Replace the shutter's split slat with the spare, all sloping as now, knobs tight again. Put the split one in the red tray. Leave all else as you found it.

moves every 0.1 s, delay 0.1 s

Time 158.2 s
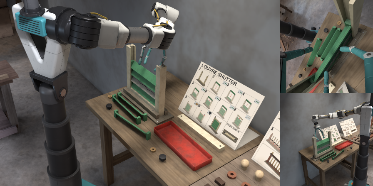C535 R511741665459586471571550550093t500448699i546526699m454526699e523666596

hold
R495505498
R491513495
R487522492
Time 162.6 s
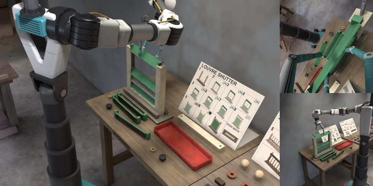C535 R506725662459587472571550550070t500481699i546527699m455527699e530658590

R498497499t500504500
R499497499t500504500
R499497499t500504500
R499497500t500504500
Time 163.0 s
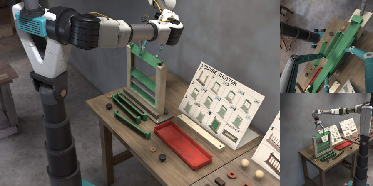C535 R506724662459587472571550550067t500486699i546527699m455527699e530658590

R498497500t500504500
R498497500t500504500e500495501
R498497499t500504500e501493501
R499496499t500504500e502490500
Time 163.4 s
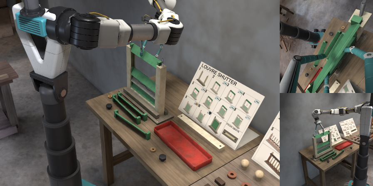C535 R506724662459587472571550550064t500491699i546527699m455527699e530658590

Rt500504500m500499500e502490500
Rt500499500i499498500m501498500
R498497499t500503499i493495500m507495500
Ri492495500
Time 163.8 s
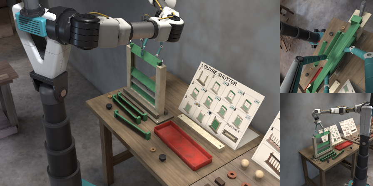C535 R506723662459587472571550550061t500496699i546528699m455527699e531654590

R498497500t500504499i492495500m507495500
Rt500504499i494494499m506495499
Rt500504499i494494499m506495499
Rt500504499m505495499
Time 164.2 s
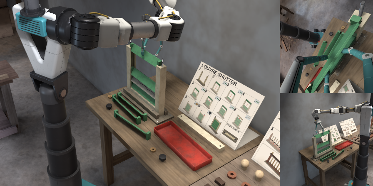C535 R507723662459587472571550550049t500499698i539525699m461524699e531654590

Rt500503500i495495500m505496500
Rt500503500i495495500m505496500
Ri495495500m505496500
Rt500503499i494494499m505495499
